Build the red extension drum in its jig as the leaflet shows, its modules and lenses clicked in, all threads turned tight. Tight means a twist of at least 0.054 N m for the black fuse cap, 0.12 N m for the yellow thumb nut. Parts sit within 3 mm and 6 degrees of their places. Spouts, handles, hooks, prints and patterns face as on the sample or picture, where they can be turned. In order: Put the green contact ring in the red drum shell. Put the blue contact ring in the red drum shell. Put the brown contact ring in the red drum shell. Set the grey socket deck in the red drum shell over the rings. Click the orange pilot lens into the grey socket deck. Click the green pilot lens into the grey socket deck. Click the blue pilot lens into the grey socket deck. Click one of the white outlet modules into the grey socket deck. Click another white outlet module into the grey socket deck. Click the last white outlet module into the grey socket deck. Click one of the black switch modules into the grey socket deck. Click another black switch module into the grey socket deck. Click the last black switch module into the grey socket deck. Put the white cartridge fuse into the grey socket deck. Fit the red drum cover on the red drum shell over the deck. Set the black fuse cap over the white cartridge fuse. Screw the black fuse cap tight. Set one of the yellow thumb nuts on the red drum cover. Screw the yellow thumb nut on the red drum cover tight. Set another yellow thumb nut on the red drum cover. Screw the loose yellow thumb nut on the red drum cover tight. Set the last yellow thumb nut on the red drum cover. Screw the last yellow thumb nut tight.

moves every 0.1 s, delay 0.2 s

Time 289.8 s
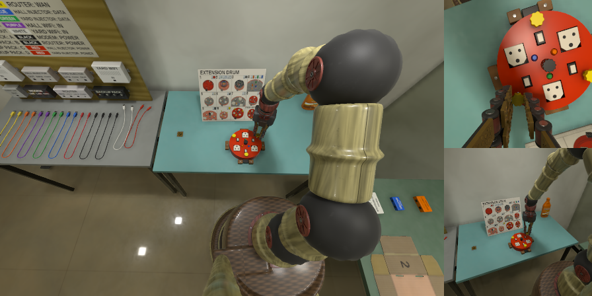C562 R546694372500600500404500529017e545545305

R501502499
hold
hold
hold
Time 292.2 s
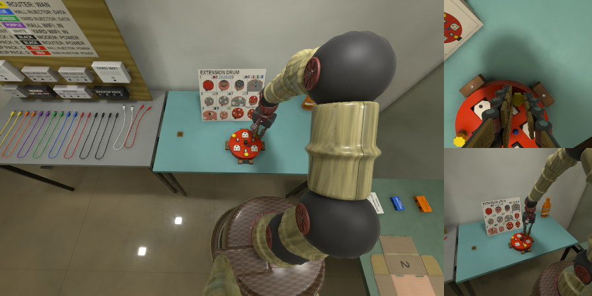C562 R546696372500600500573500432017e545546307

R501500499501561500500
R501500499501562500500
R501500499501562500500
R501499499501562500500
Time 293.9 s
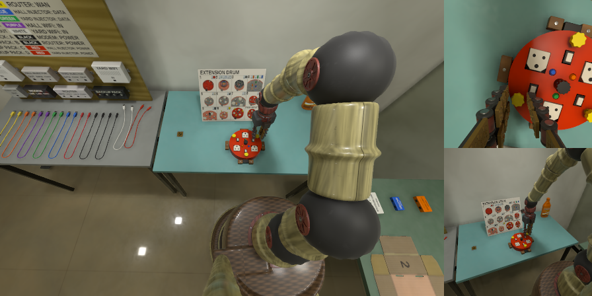C562 R546697372501600500403501475028e545546306

R501498499499440500500
R501498499500440500500
R500498499500440500500
R501498499500440500500
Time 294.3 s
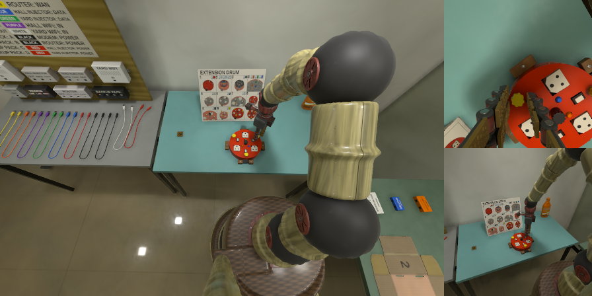C562 R546697372500600500451500413028e545546306

R501498500500440500500
R501499500500441500500
R500499499499441500500
R500499499499440499500
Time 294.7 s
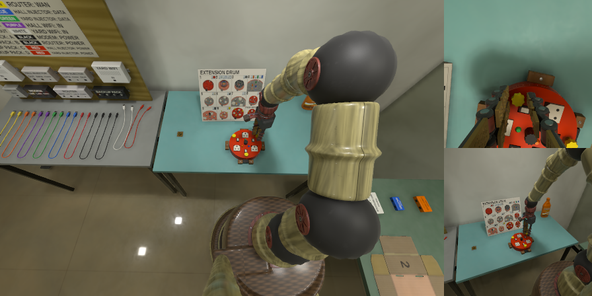C562 R546697372500600501533500405028e545546306

R501498499500440500500
R501498499500440500500
R501498499500441500500
R500499500500440500500
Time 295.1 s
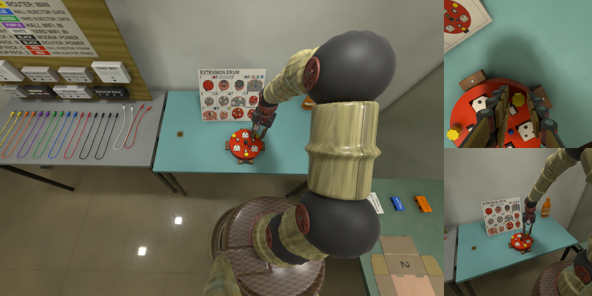C562 R546697372500600500592500461028e545546306

R500499500500440500500
R501499499500440500500
R501498499500441499500
R501498499500441499500
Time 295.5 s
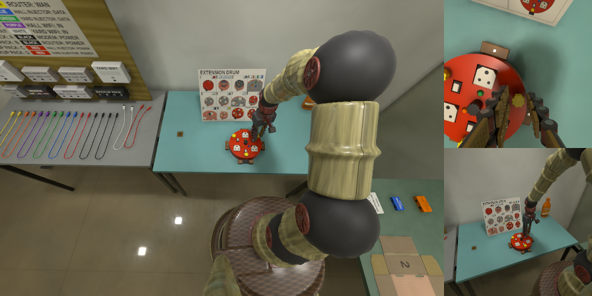C562 R546697372500600500591500542028e545546306

R500498499500440500500
R500499499499440500500
R501499499500440500500
R501499499500440500500
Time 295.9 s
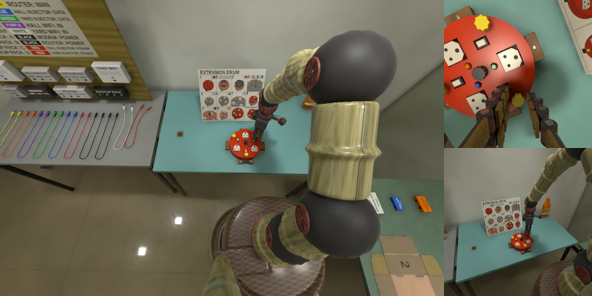C562 R546696372500600500530500595028e545546306

R501498499500440500500
R500498499500441499500
R500499500500444500481
R500499499500460500500
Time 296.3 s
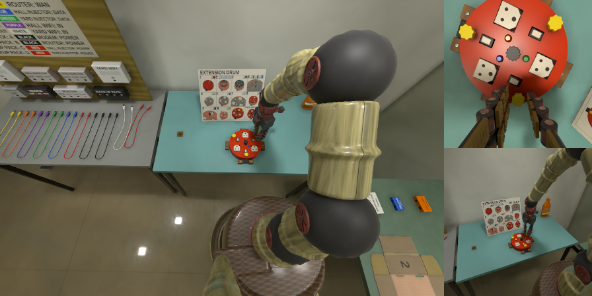C562 R546696372500600500449500586028e545546306

hold
R501498499500517500500
R501499499500545500500
R501499499500560500500
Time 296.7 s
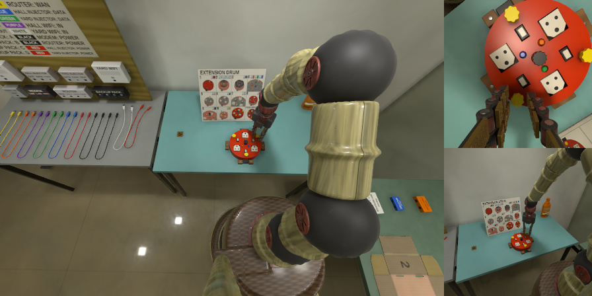C562 R546697372500600500417500556028e545546306

R500499499501562500500
R500499499501563500500
R500499499500563501500
R500499499500563501500
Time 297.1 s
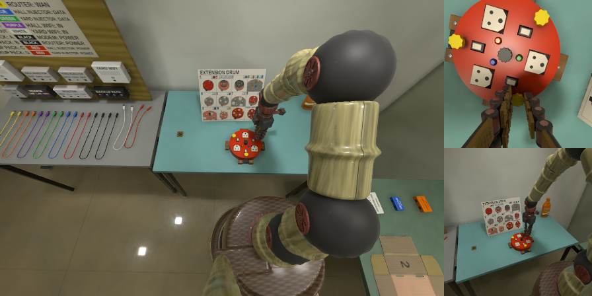C562 R546697372501600500484500599018e545546306

R500499499500563500500
R500499499501563500500
R501499499501563501500
R501499499501563501500
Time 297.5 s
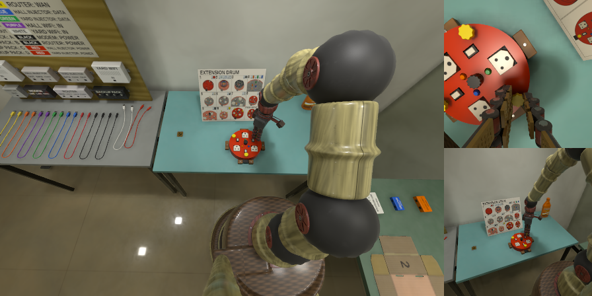C562 R546697372501600500566500575018e545546307

R501499499501563500500
R500499500501563500500
R500499500501563500500
R500499500501562500500
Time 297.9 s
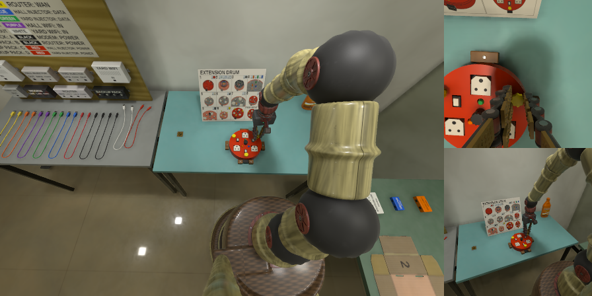C562 R546697372500600500600500497017e545546307

R500499500501562500500
R501499499501563500500
R501499499501563500500
R501499499501563500500
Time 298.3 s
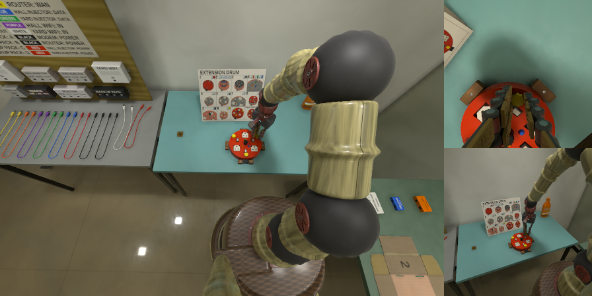C562 R546697372500600499562499421017e545546307

R501499500501563500500
R501499500501563500500
R501499500501563499500
R501499499501563499500
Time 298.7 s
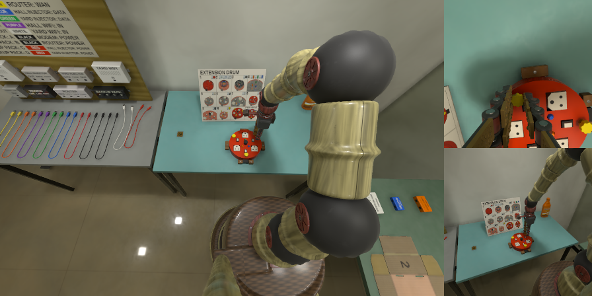C562 R546697372500600499478499402017e545546307

R501499499501561499510
R501499499501551499500
R501499499501537499500
R501499499501520499500
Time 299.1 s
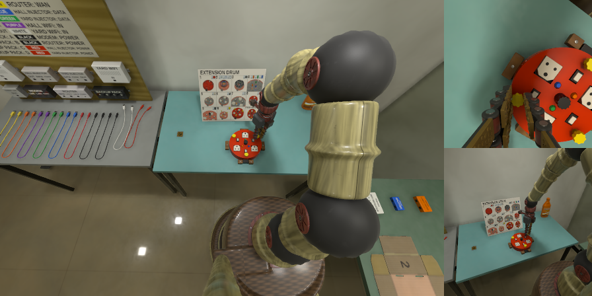C562 R546697372500600499412499453017e545546307

R501499499501508499500
R500498500
hold
hold
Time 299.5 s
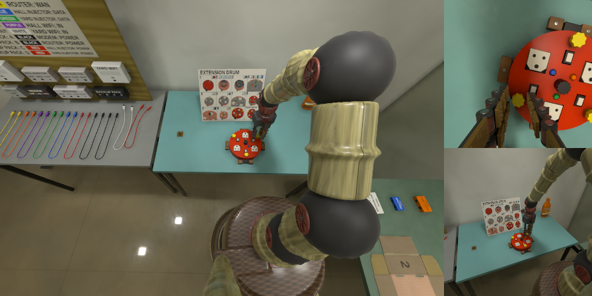C562 R546697372500600500403500477028e545546306

hold
hold
R501499499500477500500
R501499499500453500500
R500498499499441500500
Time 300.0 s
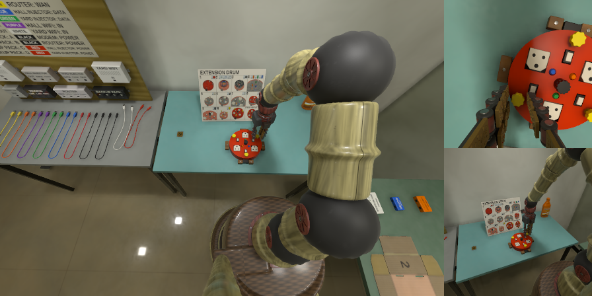C562 R546697372501600500403501475028e545546306

R500498499499440500500
R500498499500440500500
R501499499500440500500
R501498499500441500500
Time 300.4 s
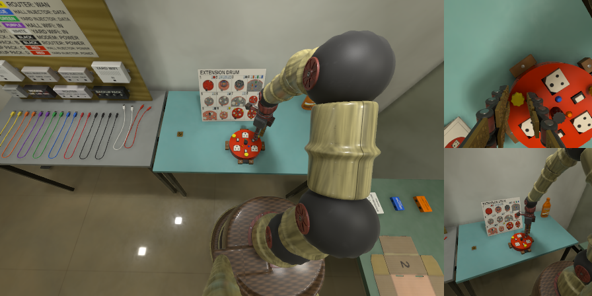C562 R546697372500600500452500413028e545546307

R501499499500441500500
R501499499500440500500
R501499499499440500500
R500498500499440500500
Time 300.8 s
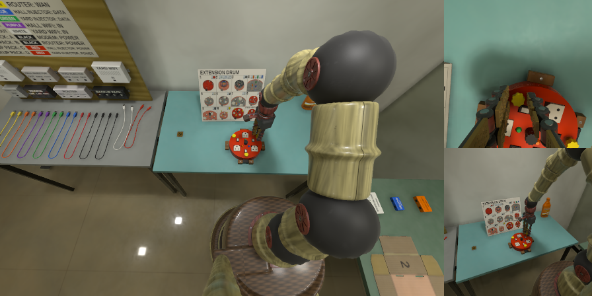C562 R546697372500600501532500405028e545546306

R500498500500440500500
R501498499500440500500
R501499499500441500500
R501499499500441500500
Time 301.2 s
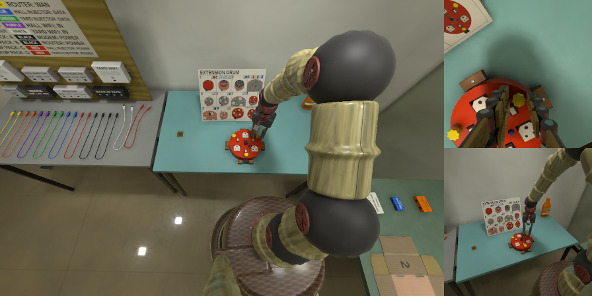C562 R546697372500600500592500461028e545546307

R500499499500440500500
R500498499500440499500
R500498499500440499500
R501498499500440500500
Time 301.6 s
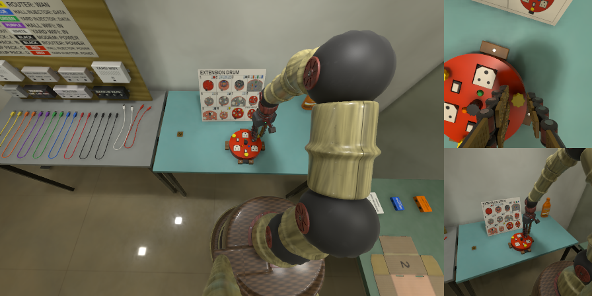C562 R546697372500600500591500542028e545546307

R501499499500440500500
R501499500500441500500
R500499499500441500500
R500498499500440500500
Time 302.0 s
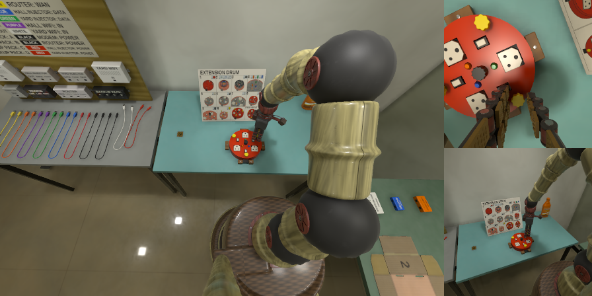C562 R546697372500600500530500595028e545546307

R501498499500440500500
R501498499500440499500
R501499499500444499482
R500499499500460500500
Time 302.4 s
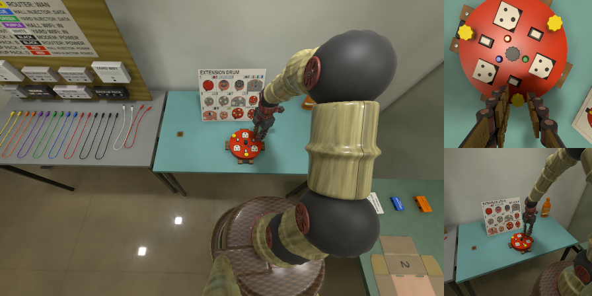C562 R546697372500600500449500586028e545546307

hold
R501498500500517500500
R501498499500545500500
R500499499500560500500
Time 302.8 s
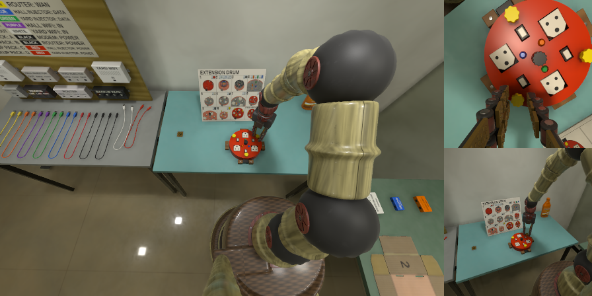C562 R546697372500600500417500556026e545546307

R500499499500563500500
R500499499501563500500
R500499499501563500500
R500499499501563501500
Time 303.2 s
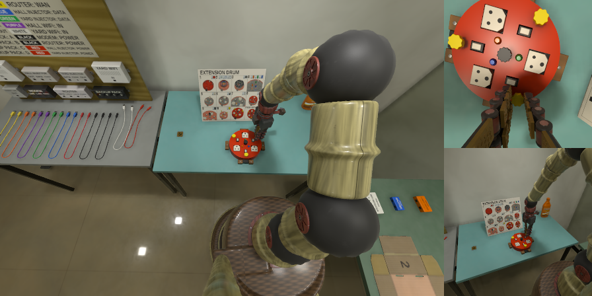C562 R546697372501600500495500600018e545546307

R500499499501563501500
R501499499501563501500
R501499499500562501500
R500499499500562500500
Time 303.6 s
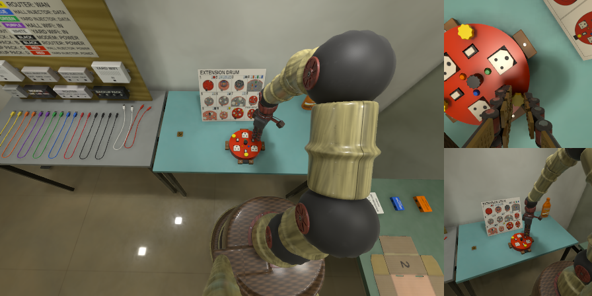C562 R546697372500600500566500575018e545546307

R500499500501563500500
R501499500501563501500
R501499500501563501500
R501499500501563500500
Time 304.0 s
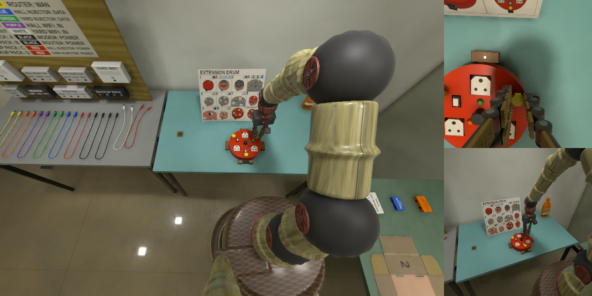C562 R546697372501600500600499497018e545546307

R500499500501563500500
R500499500501563500500
R501499499501563501500
R501499499501563500500
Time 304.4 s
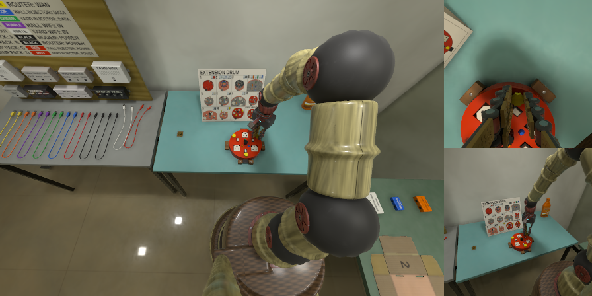C562 R546697372501600499561499421018e545546307

R501499499501563500500
R500499500501563500500
R500499499502563500500
R500499499502563500500
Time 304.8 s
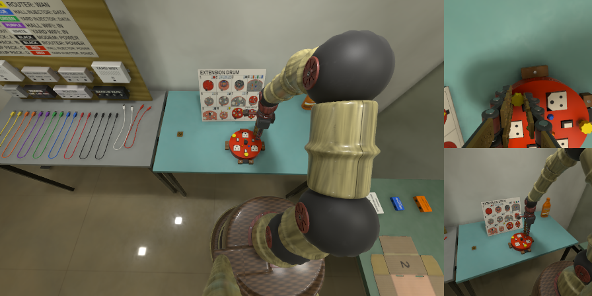C562 R546697372500600499468499405018e545546307

R501499499501561500510
R501499499501550500500
R501499499501537499500
R500499499500521500500
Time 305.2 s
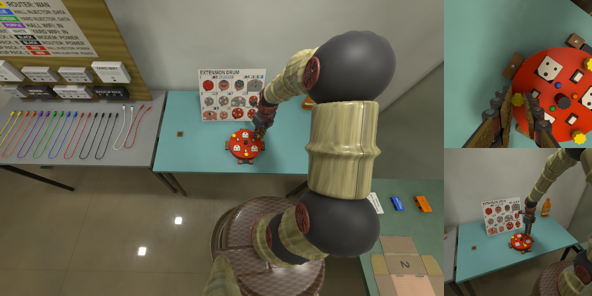C562 R546697372500600500412500453018e545546307

R500499499500508500500
hold
hold
hold
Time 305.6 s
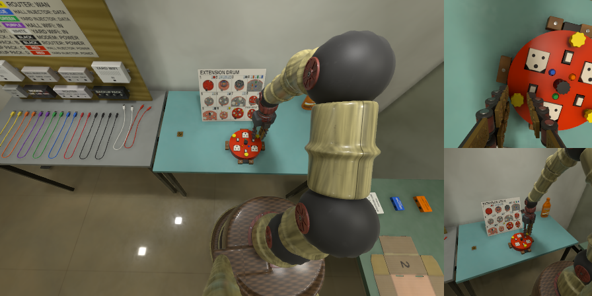C562 R546697372500600500403500477028e545546307

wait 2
R501499500500477500500
R501499500500454500500
R501498499500441500500
R500498499500440500500
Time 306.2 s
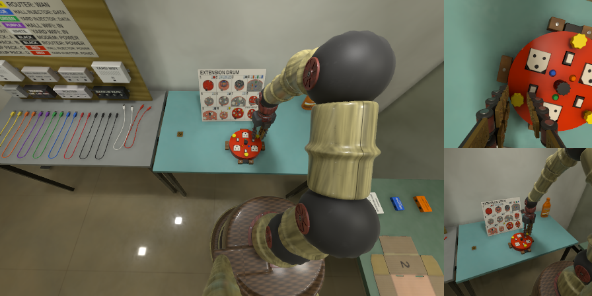C562 R546697372500600500406500467028e545546307

R500498499500440500500
R501499499500440500500
R501499499500440500500
R501498499500441500500
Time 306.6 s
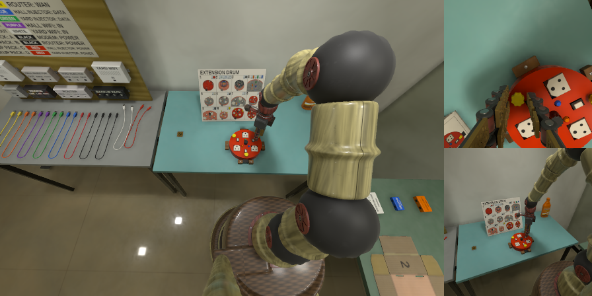C562 R546697372500600500461500408028e545546307

R500498499500441499500
R501498499500440499500
R500499499500440500500
R501499500499440500500
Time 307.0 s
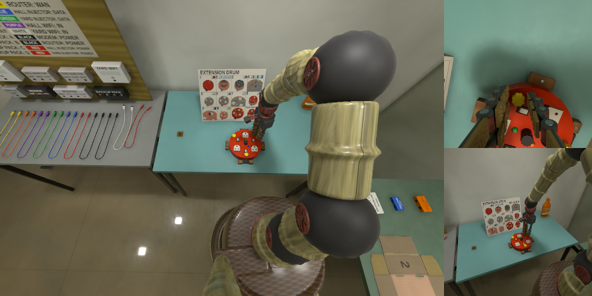C562 R546697372500600500542500409028e545546306

R501499499499440500500
R501498499500440500500
R500498499500441500500
R500498499500441500500
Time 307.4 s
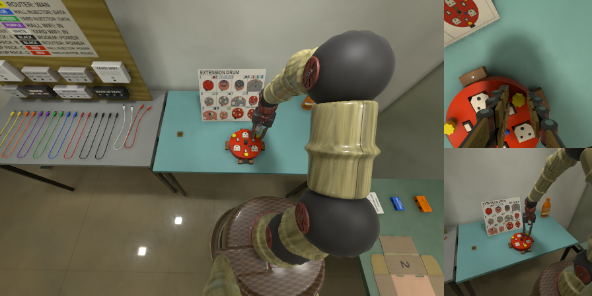C562 R546697372500600500596500471028e545546307

R500499500500440500500
R501499500500440500500
R501499499500440499500
R501498499500441499500
